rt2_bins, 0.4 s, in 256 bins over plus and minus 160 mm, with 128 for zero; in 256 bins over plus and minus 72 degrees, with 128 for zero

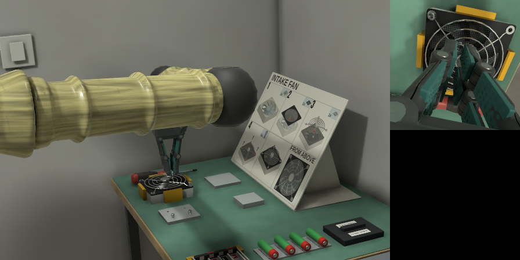R 748 179 79, -1 0 -100, -93 38 1, 8. Base. Camera -108 -1119 631, 56 78 -28, 80 -60 -6

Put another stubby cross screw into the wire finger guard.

0 167 171 125 128 128 122 254 128 128 128
